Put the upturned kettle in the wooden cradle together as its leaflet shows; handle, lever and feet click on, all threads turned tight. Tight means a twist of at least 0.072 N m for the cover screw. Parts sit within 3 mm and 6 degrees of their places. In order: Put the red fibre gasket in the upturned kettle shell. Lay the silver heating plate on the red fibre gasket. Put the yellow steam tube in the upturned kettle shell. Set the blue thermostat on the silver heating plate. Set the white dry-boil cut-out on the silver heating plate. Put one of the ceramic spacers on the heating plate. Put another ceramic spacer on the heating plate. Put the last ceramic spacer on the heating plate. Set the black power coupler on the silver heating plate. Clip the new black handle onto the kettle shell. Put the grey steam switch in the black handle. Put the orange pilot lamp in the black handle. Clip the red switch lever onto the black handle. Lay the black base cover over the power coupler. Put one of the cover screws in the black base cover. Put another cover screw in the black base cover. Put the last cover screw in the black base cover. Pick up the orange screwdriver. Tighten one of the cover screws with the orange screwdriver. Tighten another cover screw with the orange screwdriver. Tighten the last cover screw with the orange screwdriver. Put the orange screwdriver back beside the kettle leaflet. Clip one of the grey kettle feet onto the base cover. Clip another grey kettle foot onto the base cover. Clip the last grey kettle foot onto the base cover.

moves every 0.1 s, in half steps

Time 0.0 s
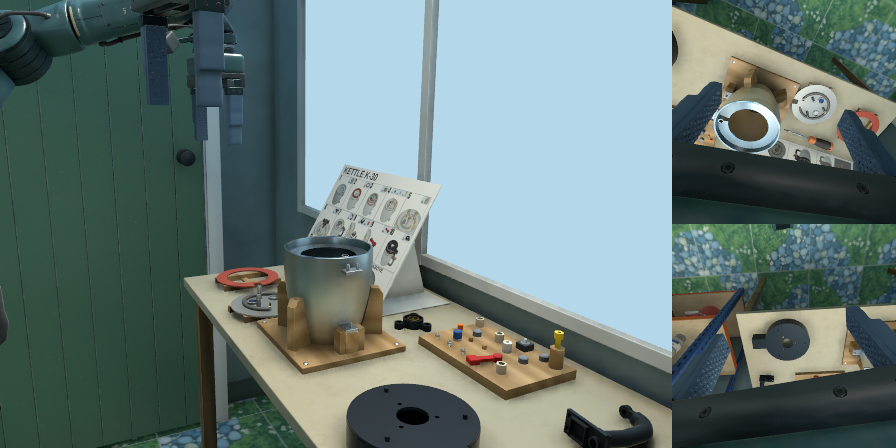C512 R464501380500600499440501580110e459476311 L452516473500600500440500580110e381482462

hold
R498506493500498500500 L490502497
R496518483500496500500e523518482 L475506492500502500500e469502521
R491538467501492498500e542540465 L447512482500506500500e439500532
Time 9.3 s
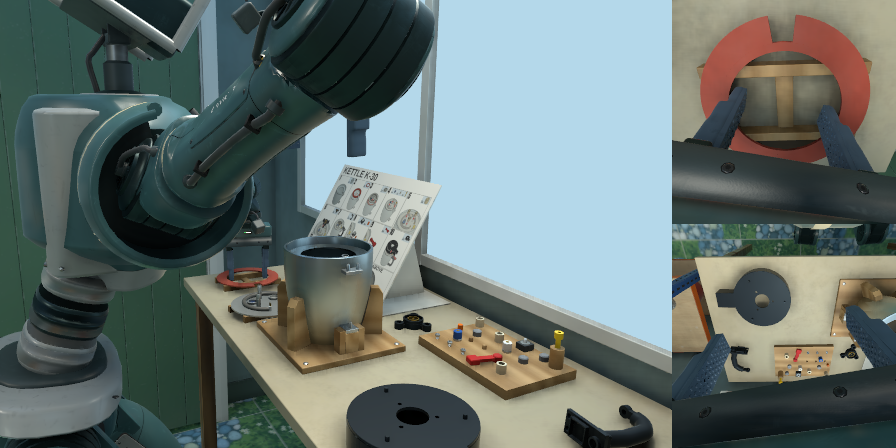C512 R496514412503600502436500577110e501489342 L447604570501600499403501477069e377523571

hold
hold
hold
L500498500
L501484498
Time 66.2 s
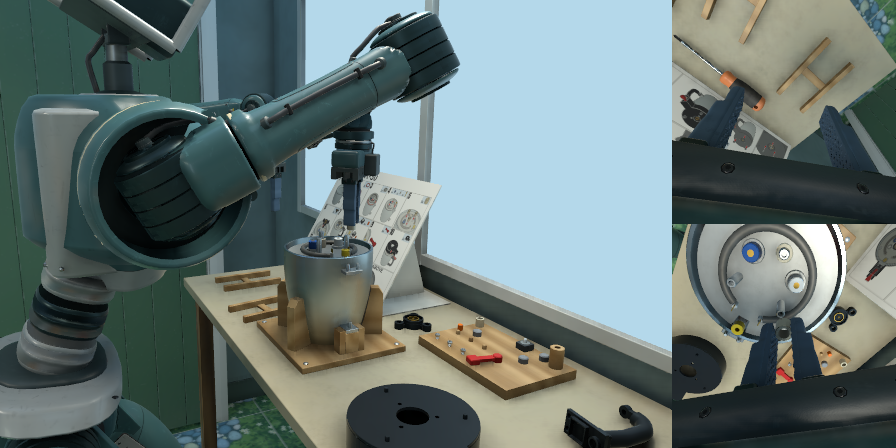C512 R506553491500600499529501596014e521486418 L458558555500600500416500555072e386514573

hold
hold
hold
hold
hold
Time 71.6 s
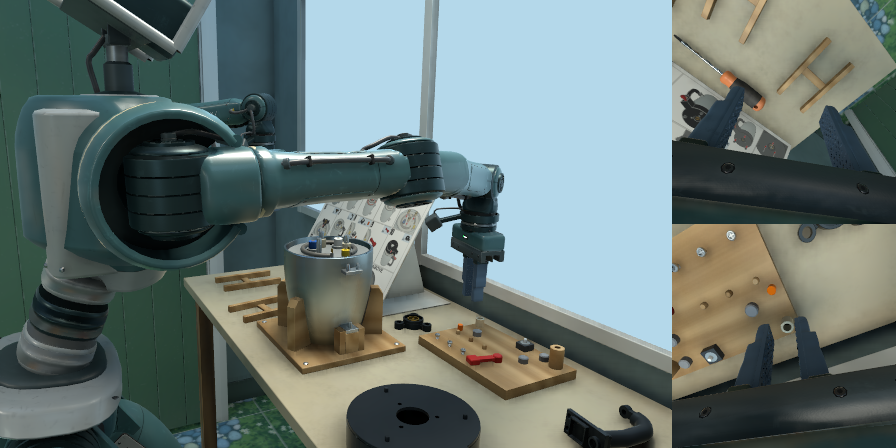C512 R565591497499600500470500595021e523524436 L458558555500600500416500555072e386514573

R523532506500484497500
R509516505501490498500
hold
hold
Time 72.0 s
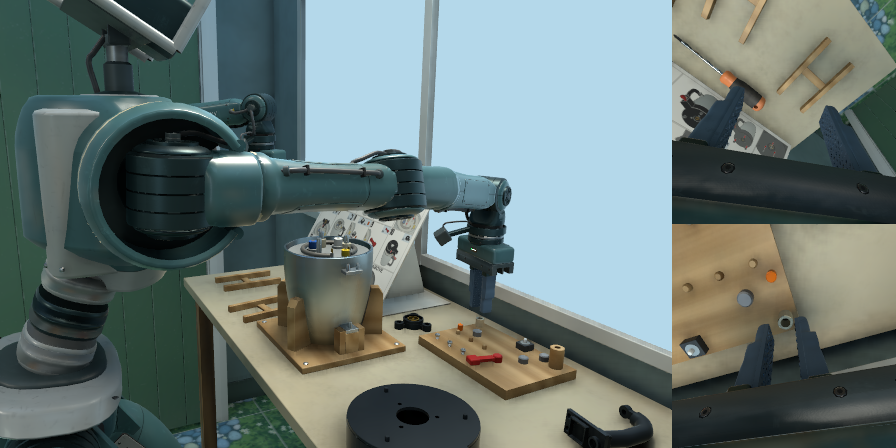C512 R568595497500600500462499592021e519528441 L458558555500600500416500555072e386514573

R502500501
hold
hold
R500508500
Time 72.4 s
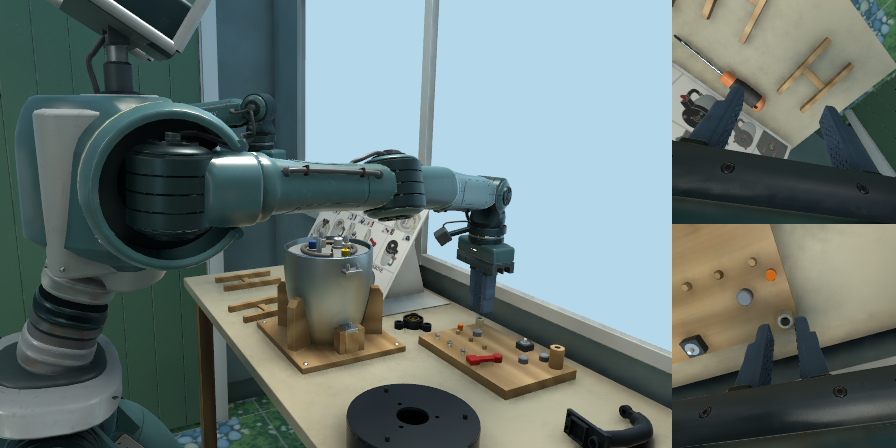C512 R568595497500600500462499593021e519528441 L458558555500600500416500555072e386514573

R499516502
R500524503
R500524503e468528538
R500520500e474524531
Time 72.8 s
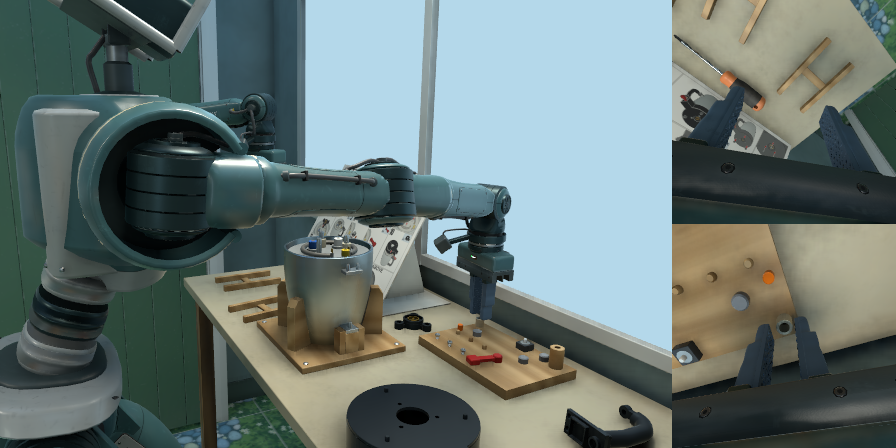C512 R568599498500600501462499593021e515532446 L458558555500600500416500555072e386514573

R497516497
R501506498500500500500
hold
R500500500
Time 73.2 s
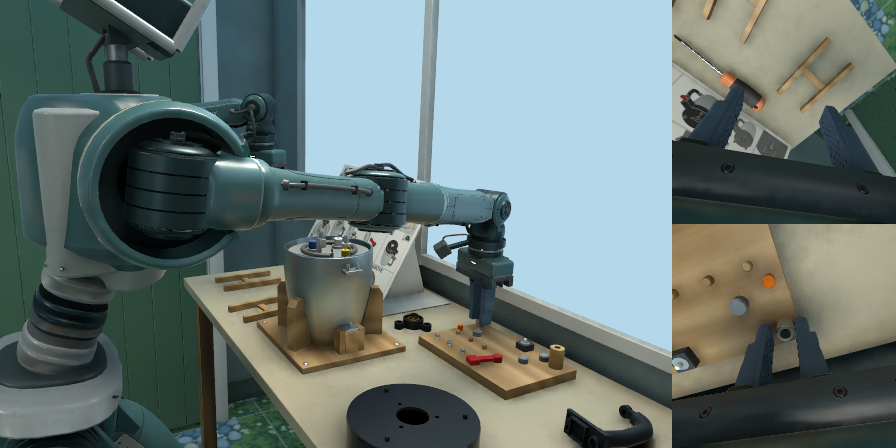C512 R568601497499600501462499593021e514534446 L458558555500600500416500555072e386514573

hold
hold
hold
R500500500500500500489e494500508
hold
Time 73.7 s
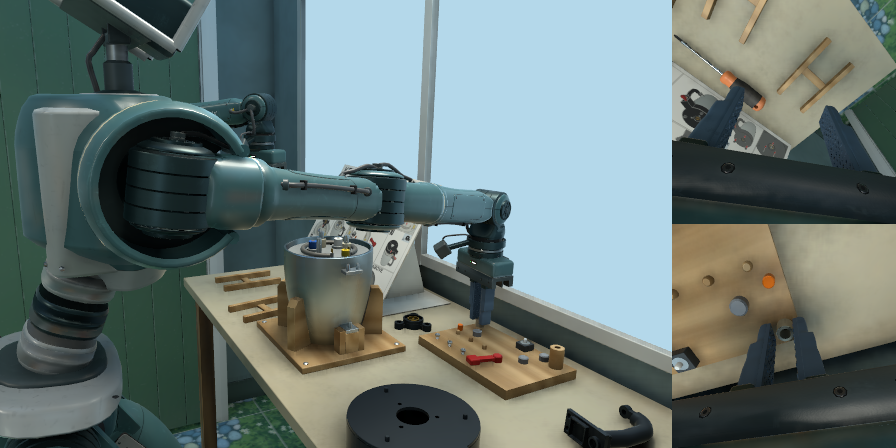C512 R568601497499600501462499593015e513534447 L458558555500600500416500555072e386514573

hold
hold
R499492502e508496494
R500476503e522486477
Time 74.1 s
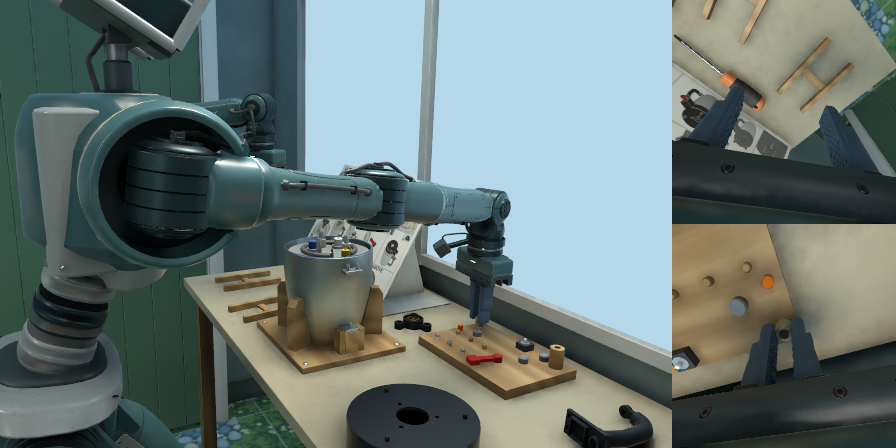C512 R568600498499600500462499592014e514533447 L458558555500600500416500555072e386513573

R496462499500506500500
R487456494500514500500
R478456492500518500500
R471456491499520502500
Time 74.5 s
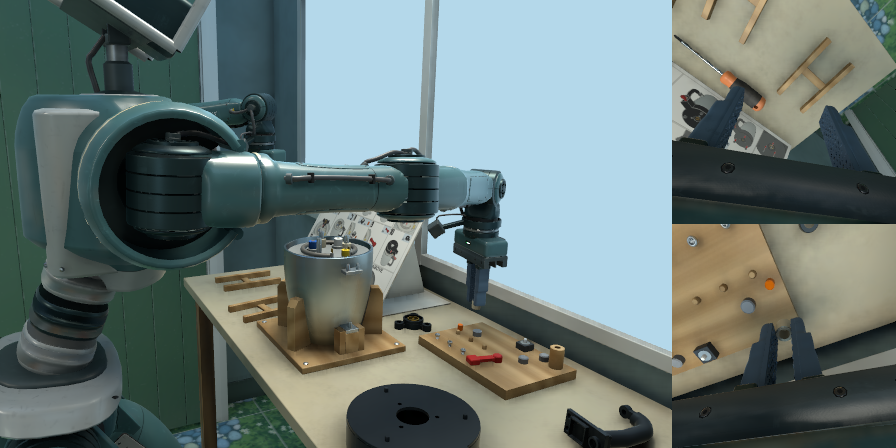C512 R565591497500600500472500596014e523527435 L458558555500600500416500555072e386514573

R454446490499526502500
R432432485499530502500
R416424479500532503500
R406426478500532503500
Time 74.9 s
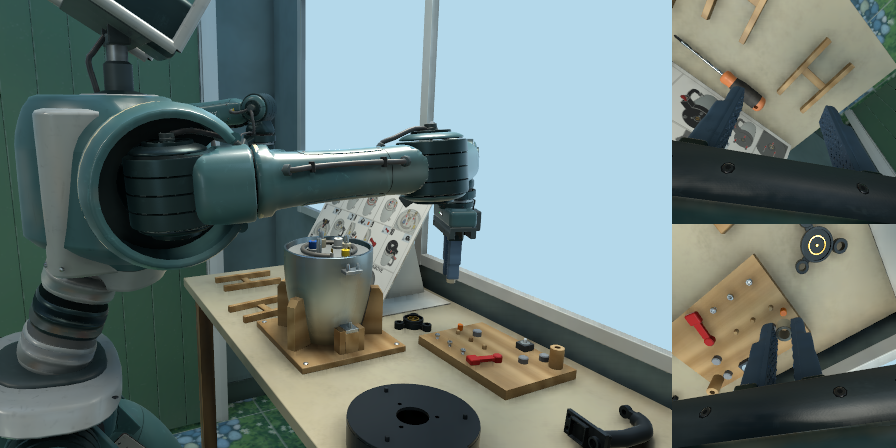C512 R550576493500600501494499600014e529519422 L458558555500600500416500555072e386514573

R399430478499532502500
R395432479499530502500
R393438481499530502500
R389444480499530502500e496456486
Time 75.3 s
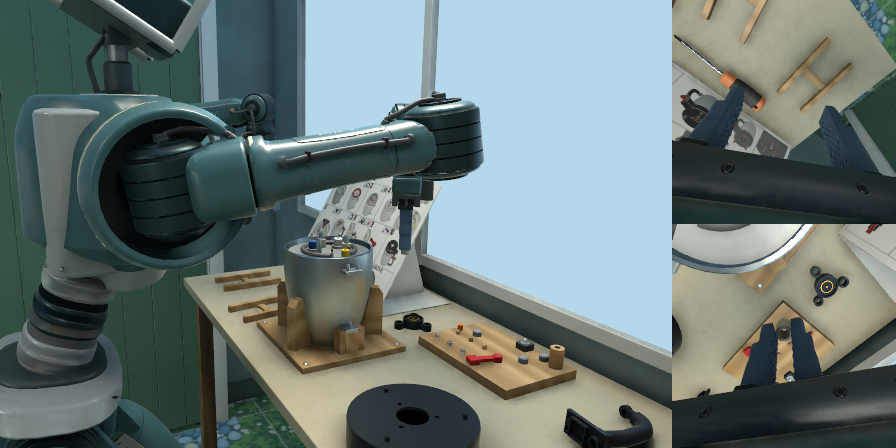C512 R527562489501600500517500599014e530510414 L458558555500600500416500554072e386514573

R386450483499530502500
R384456486499530502500
R383466488499532502500
R386476490499534502500
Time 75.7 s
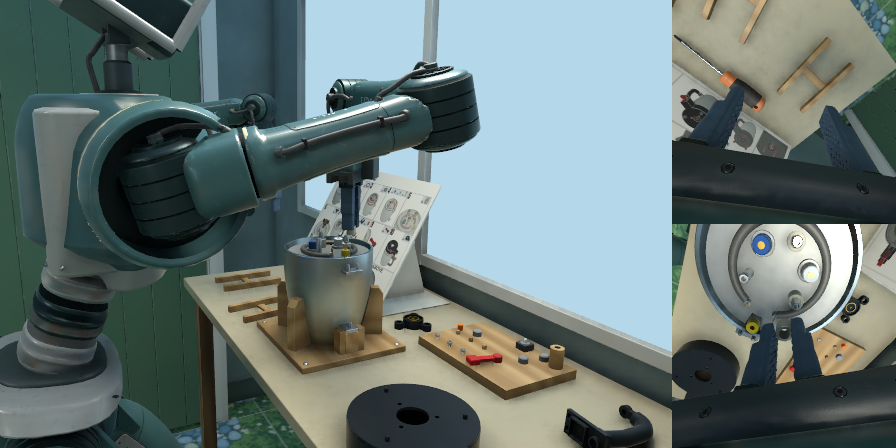C512 R503553485501600500539500592014e529501414 L458558555500600500416500555072e386514573

R410490492499532502500
R443504496499526502500
R474508499500518503500
R492504501
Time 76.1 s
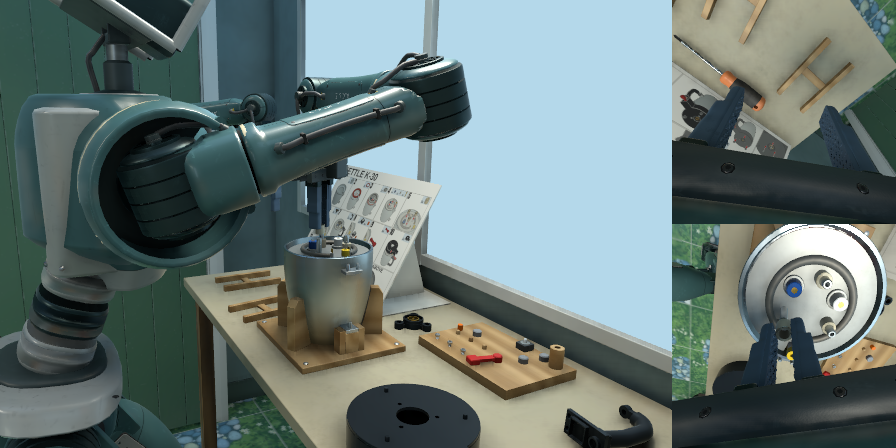C512 R492553485500600500554500584014e527498417 L458558555500600500416500555072e386514573

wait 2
R500500500
R500502500
R500506500
R500510500
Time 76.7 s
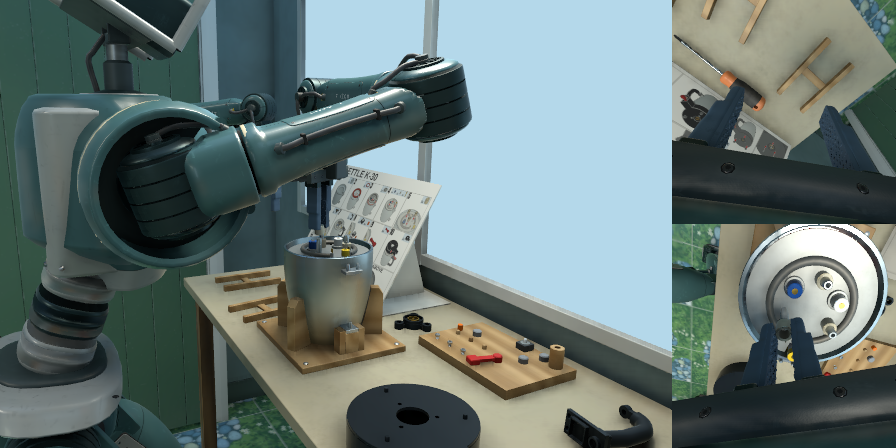C512 R492554485500600500554500584014e527499417 L458558555500600500416500555072e386514573

R500510500
R500510500
R500512500
R500512500
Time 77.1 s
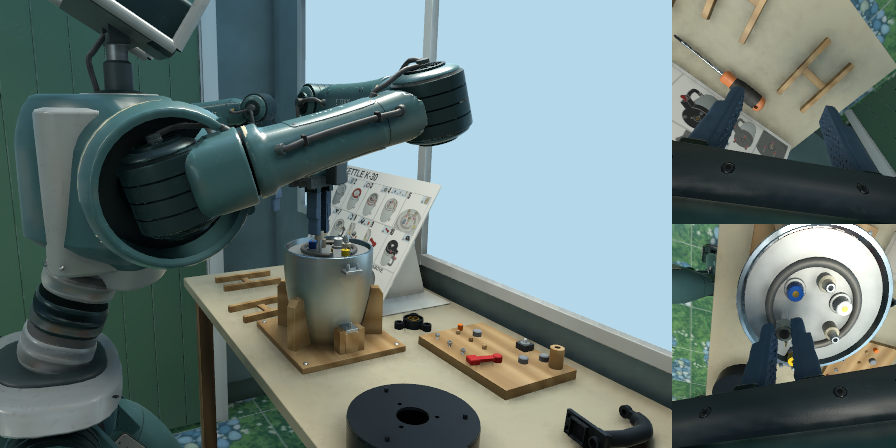C512 R492556485500600500554500584014e527500418 L458558555500600500416500555072e386514573

R500512500
R500510500
R500510500
R500512500
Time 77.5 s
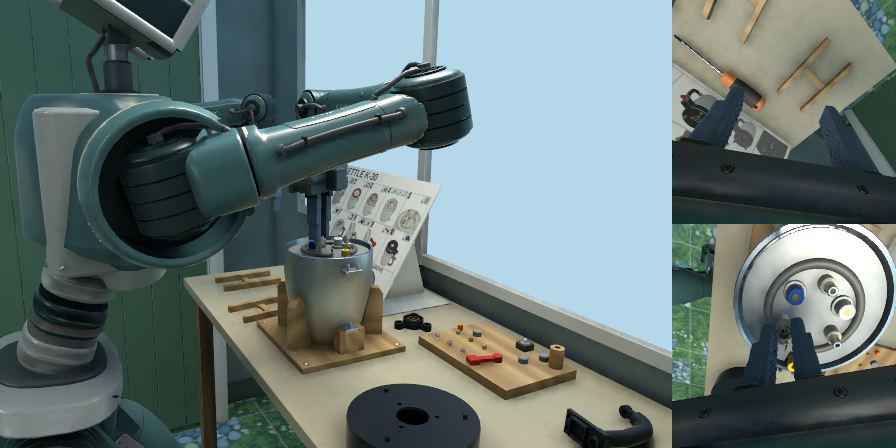C512 R492558485500600500554500584014e527501418 L458558555500600500416500555072e386514573

R500512500
R500510500
R500510500
R500512500e500496497
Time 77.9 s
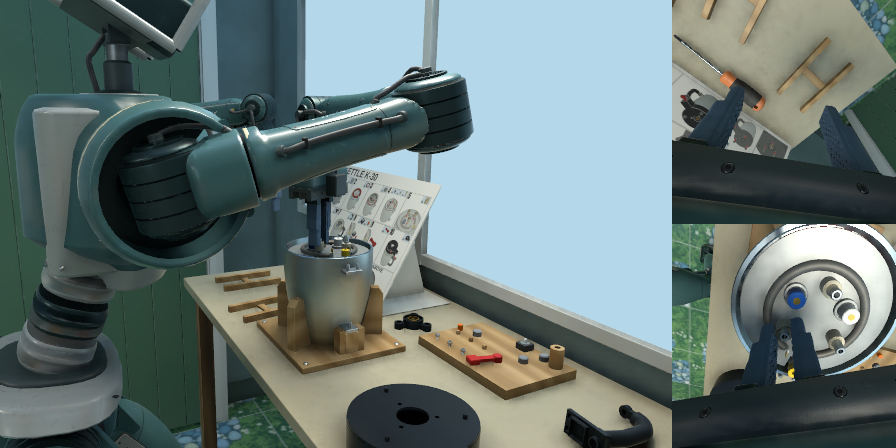C512 R492561485500600500554500584014e528502418 L458558555500600500416500555072e386514573

R500512500e500496497
R500510500e501502498
R500510500
R500508500
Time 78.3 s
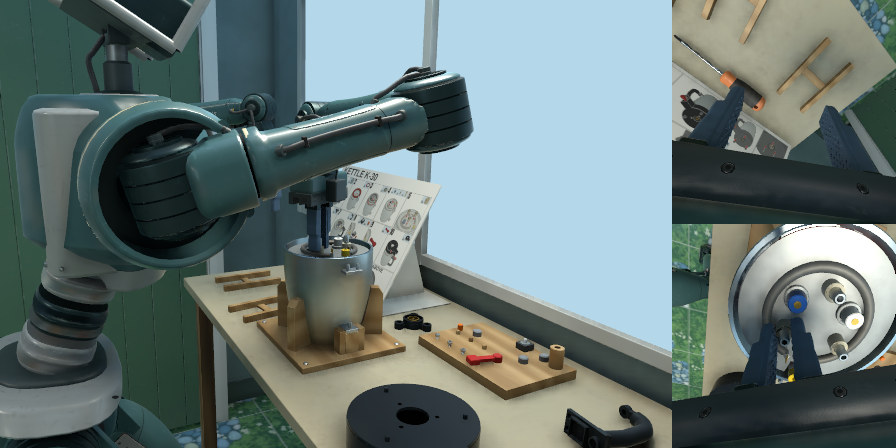C512 R492563485500600500554500584014e528502418 L458558555500600500416500555072e386514573

hold
R500500500
R500500500500500500500
hold
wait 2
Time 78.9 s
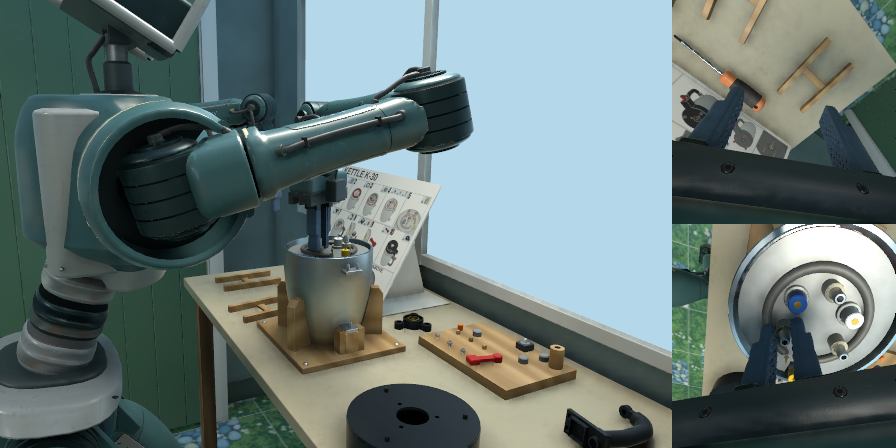C512 R492563485500600500554500584014e528502418 L458558555500600500416500555072e386514573

hold
R500500500500500500510 L511504491500496500508
R500498500500500500507 L524510481500492500500
R500486500 L550522466500490500500
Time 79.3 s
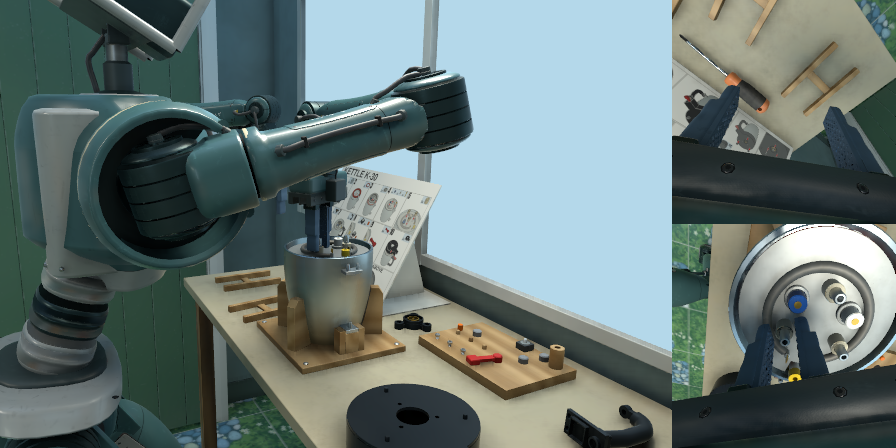C512 R492562484500600500554500584021e528502418 L461560552500600500414500551080e389513574

R501470498 L573530454500488500500
R505456494 L589536447500488500500
R511452481 L596538445498490499500e616476493
R524460455 L599540447500492497500e615482484
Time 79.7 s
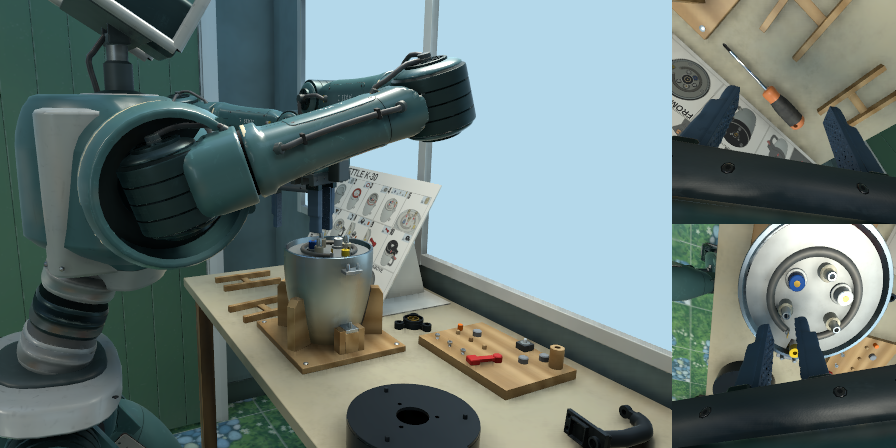C512 R494553482500600500554500584021e527498415 L480568541500600500410500544080e411507574

R538474427 L601540449500492497500e613492477
R549484408 L602540447500492500500
R554490399 L601538449500492500500
R556494396 L601538449500492497500
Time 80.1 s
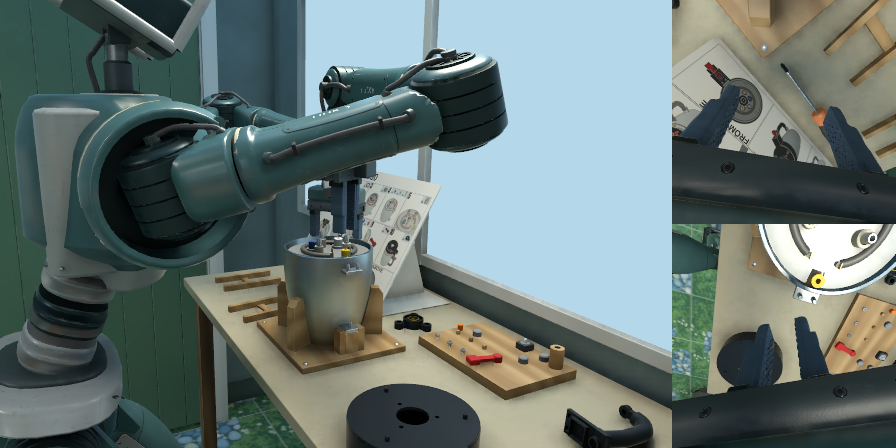C512 R505550461500600500554500584021e530499394 L502576530499600500408499538080e436507568

R556496396e489520376 L601540449500492497500
R557500394e478522377 L599540445500490497500
R557502394e468526382 L597540440500490497500
R556506396 L591540435500490497500
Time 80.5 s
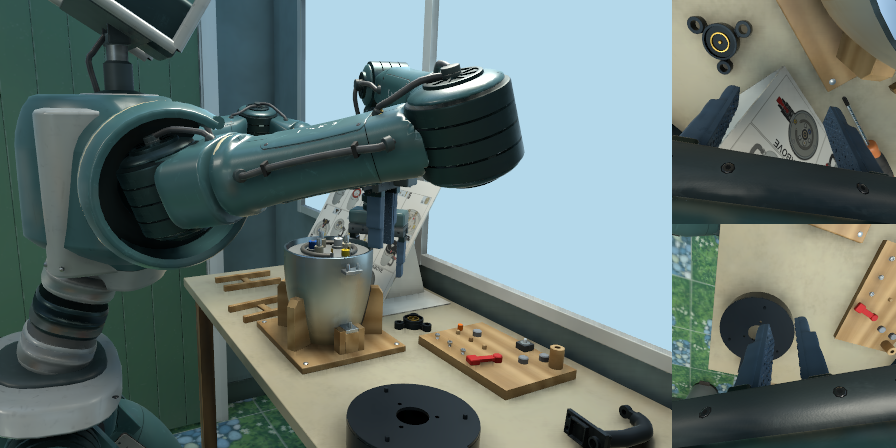C512 R517550439500600500554500584021e526504367 L523585518500600500405500532080e457513555

R556508396 L585540430498488499500
R556510396 L571540424498486499500
R556512396 L555538426500486497500
R553518403 L532532446501486498500
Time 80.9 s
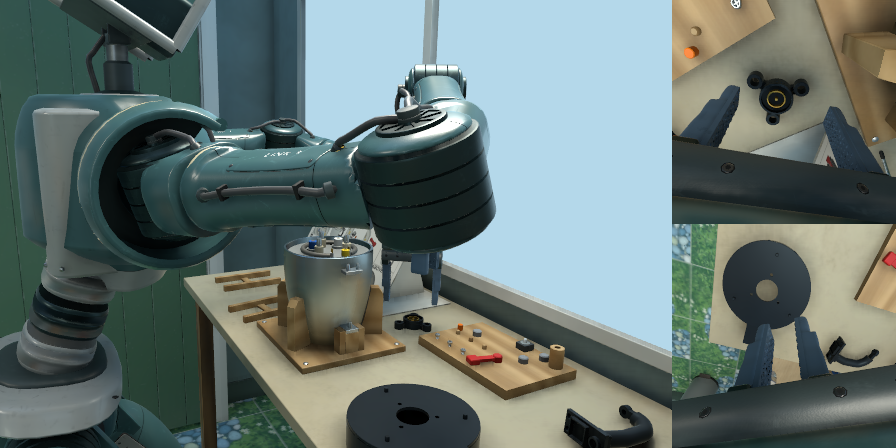C512 R529552416500600500554500584021e514513346 L537594503501600500402501522080e471520537

R546522414 L514524468501488498500
R533522439 L504514485
R521520466 L501504496498498499500
R509512486
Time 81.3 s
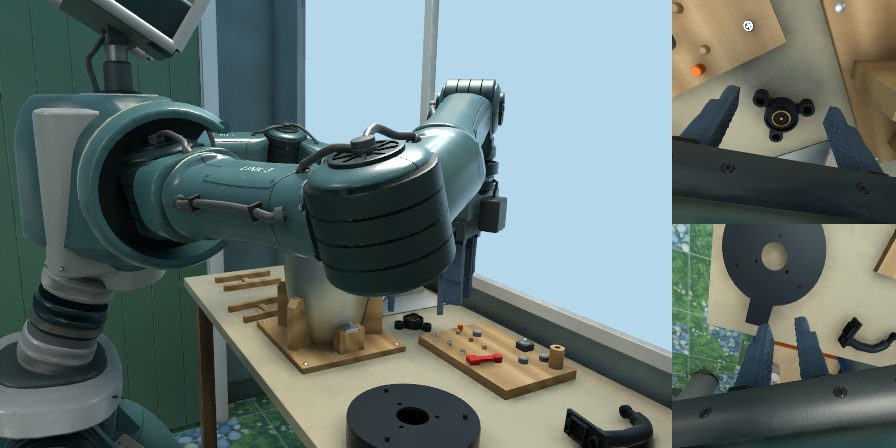C512 R536557404500600500554501584021e506517337 L538596500501600500402501518080e473523533

R503504497
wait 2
L499506510
L499516520
L499530520
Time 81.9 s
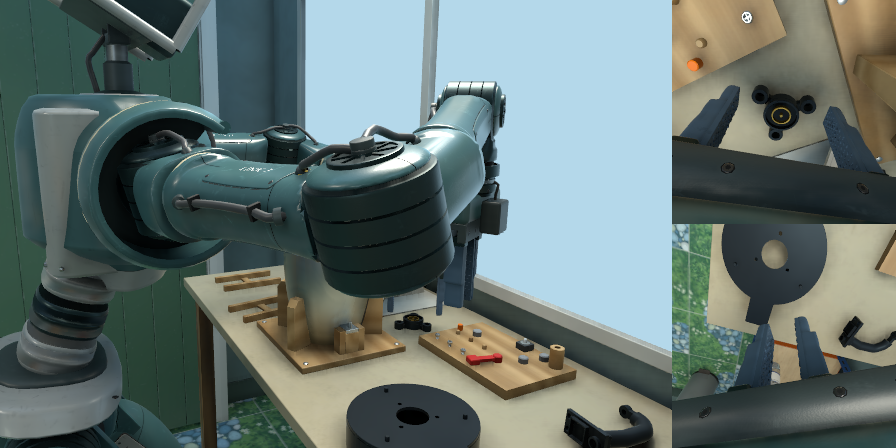C512 R536557404500600499554501584021e506518337 L538598502501600499402501518080e473523534

L500538513
L500536506
L500528503
L500514500
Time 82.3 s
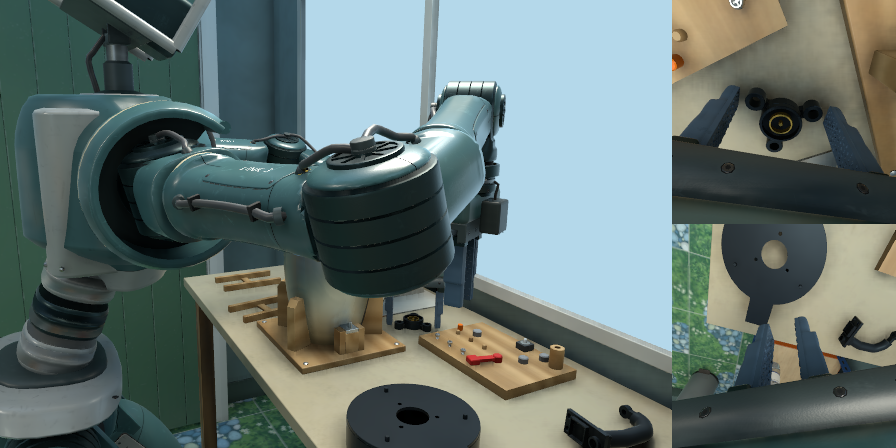C512 R536557404500600499554501584021e506518337 L538605504501600499402501518080e473528534

L500504500
hold
hold
L500500500500500503485
hold
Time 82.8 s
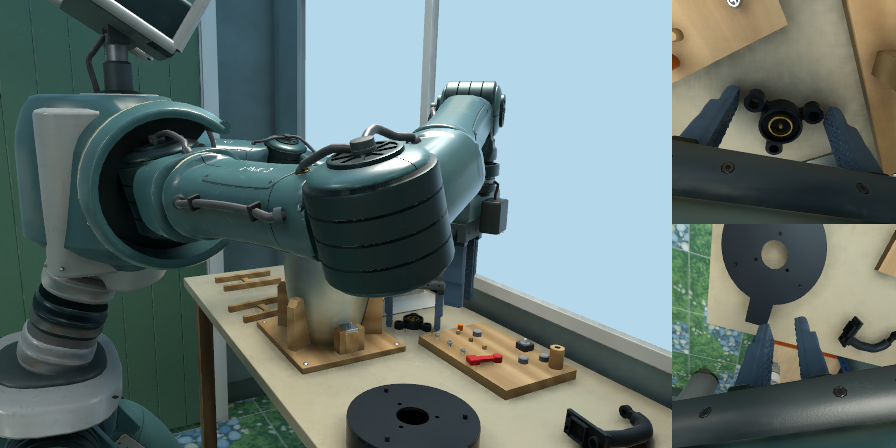C512 R536557404500600499554501584021e506518337 L538606504500600500402500518078e473528534

hold
hold
hold
hold
L500492500
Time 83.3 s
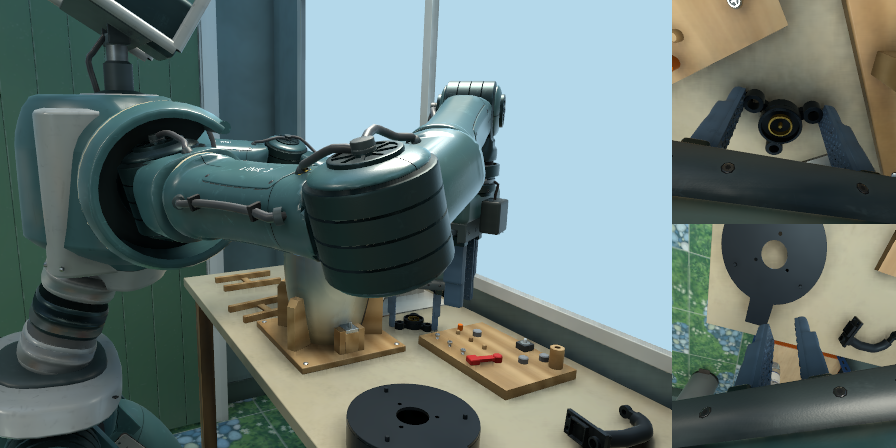C512 R536557404500600499554501584021e506518337 L538606504500600500402500518070e473528533

L500476500
L500448500500496500500
Re498500499 L501416498500490500500e497446510
L498394496500484500500
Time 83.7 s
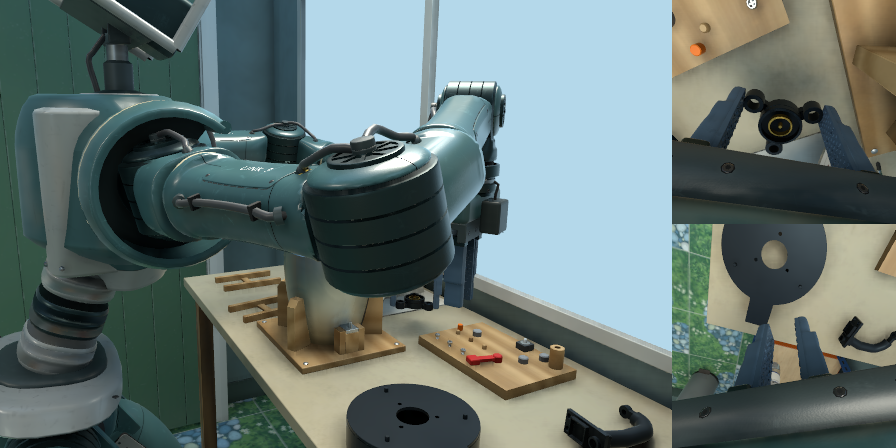C512 R536557404500600499554501584021e506518337 L538592504500600500401500513070e472522535

L495382493500480500500
L486380488500476500500
L476384482500474500500
L454394477502474501500
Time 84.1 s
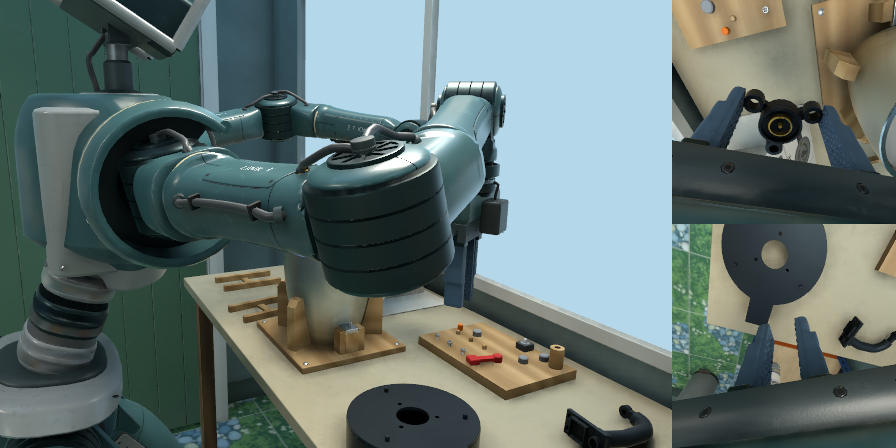C512 R536557404500600499554501584021e506518337 L534567500501600500400501495070e469507537

L432406472500472503500
L413426466499472502500e458438528
L399448465500472500500
L393470465502472501500
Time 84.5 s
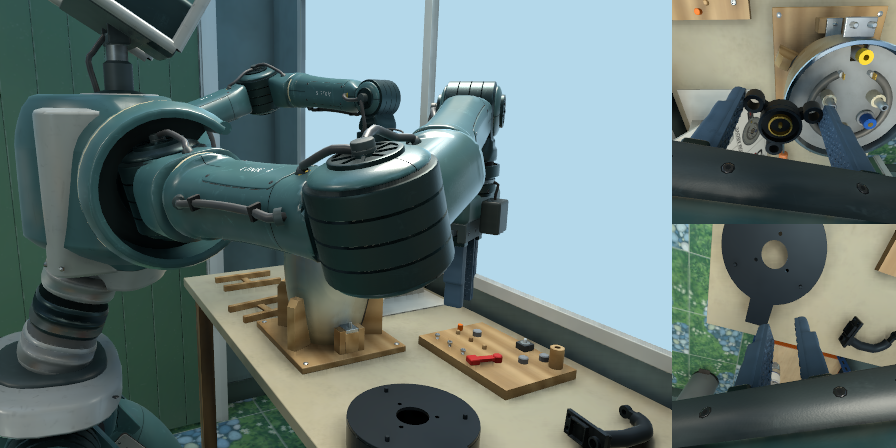C512 R536557404500600499554501584021e506518337 L514552493501600500403501474070e461494543

L395488467500470503500
L417504472499472502500
L447516482499476502500
L474518491499484502500
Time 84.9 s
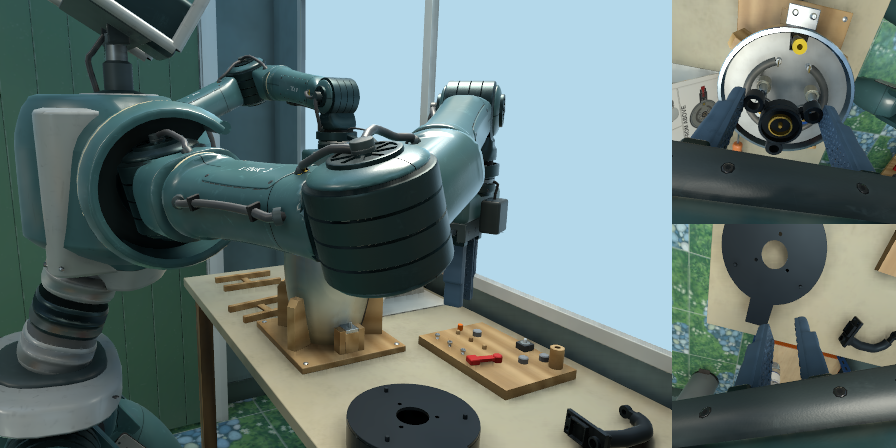C512 R536557404500600499554501584021e506518337 L499553488500600500410500456070e455490547

hold
hold
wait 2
L500502500
L500504500500500503500
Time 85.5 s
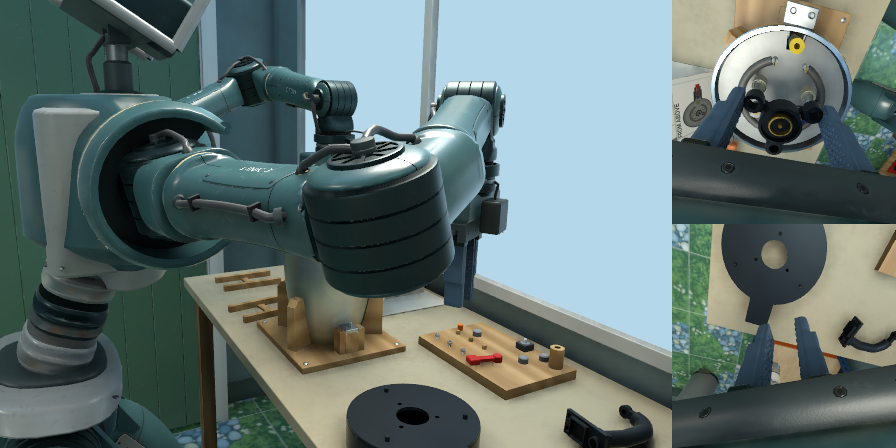C512 R536557404500600499554501584021e506518337 L498554488500600500411500455070e455490547

L500506500499498504500
L500508500
L500510500
L500512500
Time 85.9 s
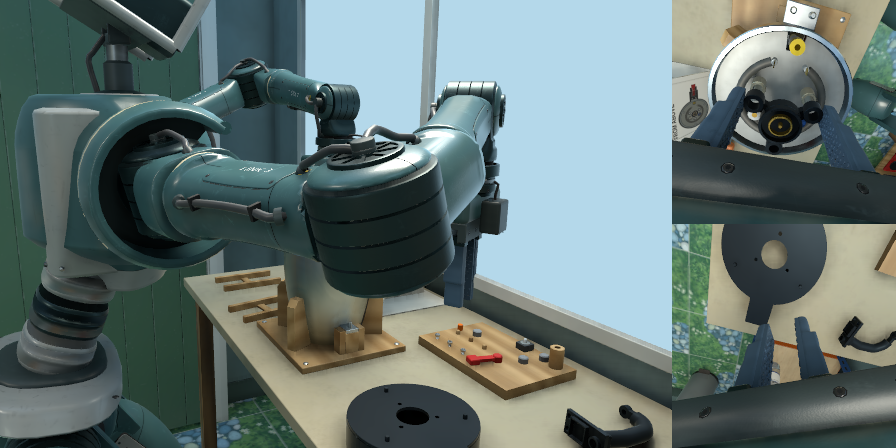C512 R536557404500600499554501584021e506518337 L498555488498600499411498454070e455491547

L500512500
L500510500
L500510500
L500510500
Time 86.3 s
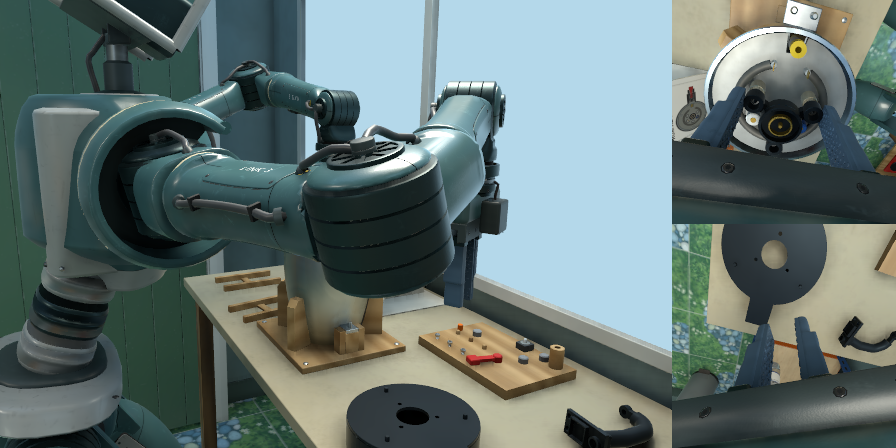C512 R536557404500600499554501584021e506518337 L498558488498600499411498454070e456492548

L500510500
L500510500
L500510500
hold
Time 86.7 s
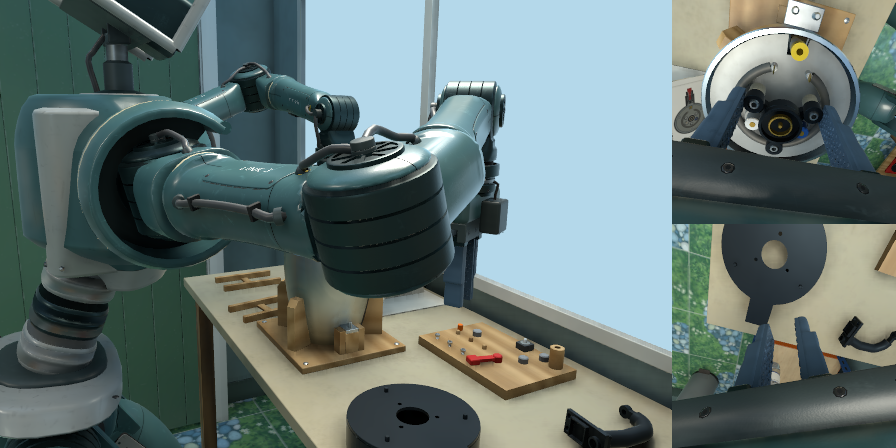C512 R536557404500600499554501584021e506518337 L498560488499600499411499454070e456493548

hold
hold
L500500500500500500500
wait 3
R503500500501510498510 L500500500500500500510
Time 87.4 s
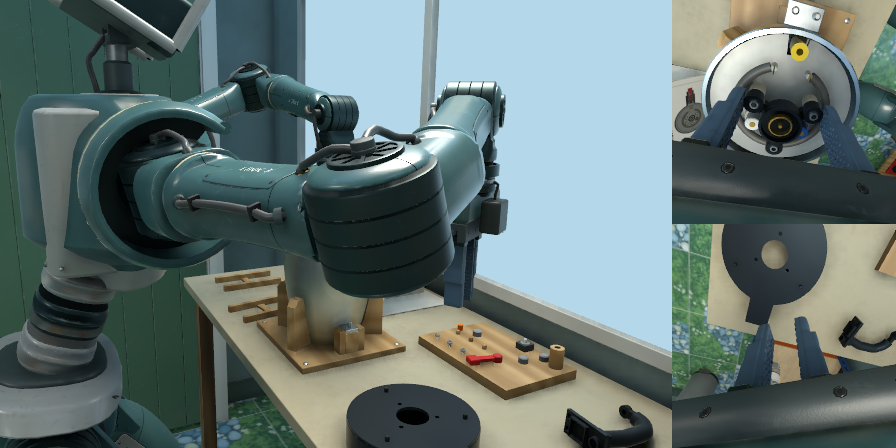C512 R536557404500600499554501584021e506518337 L498560488499600500411499454070e456493548

R507502501501522498500
R520508501500542500500 L500490500500500503500
R539514504500560500500 L501476498
R560526506502570501500 L498458490
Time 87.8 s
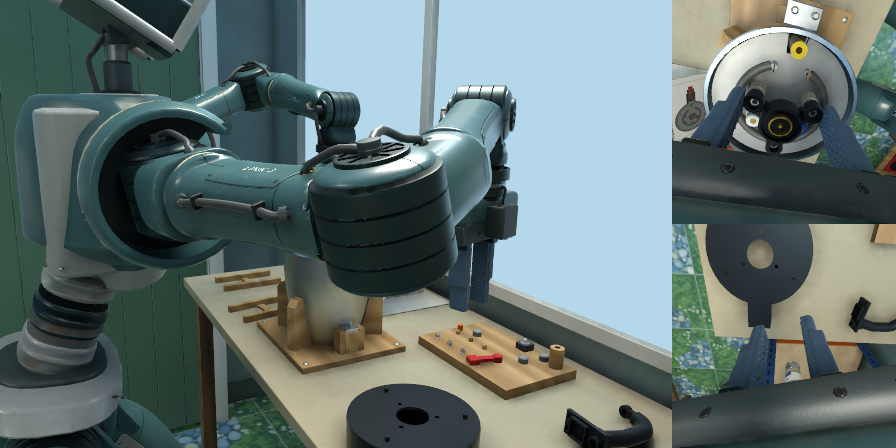C512 R540558405500600500577500564031e507518338 L499557488498600500411498454070e456492547

R577534507502576501500 L491444482
R593544508500578500500 L484436469500500497500
R600550508500578500500 L481438458
R602556510500576500500e540504546 L481454463501500498500
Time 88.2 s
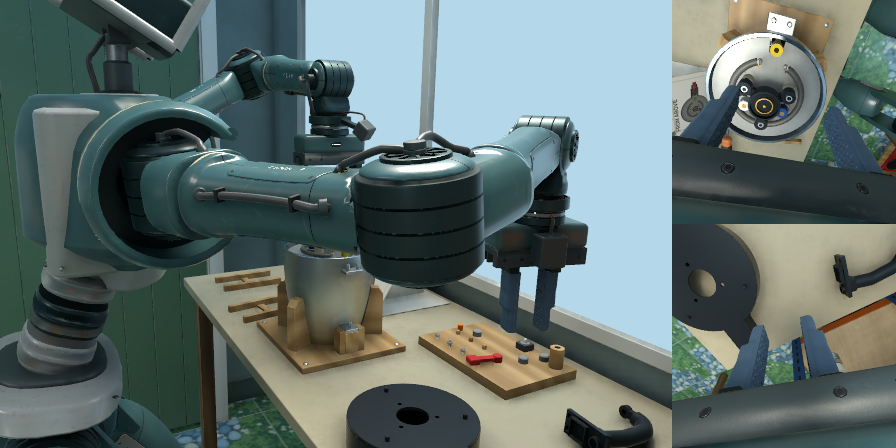C512 R559567406499600500599501512031e515519346 L496544482499600500411499454080e455486544

R602560510498574499500e543504557 L489474475
R602564510498572499500e542508562 L495488491
R599566510500572497500
R594568509501574498500
